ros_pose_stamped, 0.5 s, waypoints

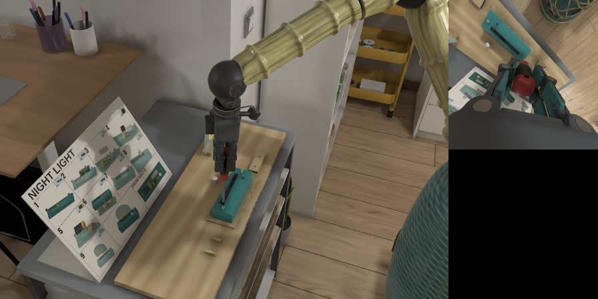R 635 129 247, 2 2 -100, -63 78 1, 31. Camera 174 845 1026, 41 -63 -66, -84 -54 0
pose: {position: {x: 0.6350, y: 0.1294, z: 0.2468}, orientation: {x: -0.331, y: 0.943, z: 0.008, w: 0.014}}
gripper: {position: 0.0312}

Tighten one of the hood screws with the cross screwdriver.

pose: {position: {x: 0.6345, y: 0.1316, z: 0.2461}, orientation: {x: -0.769, y: 0.640, z: 0.011, w: 0.010}}
gripper: {position: 0.0001}
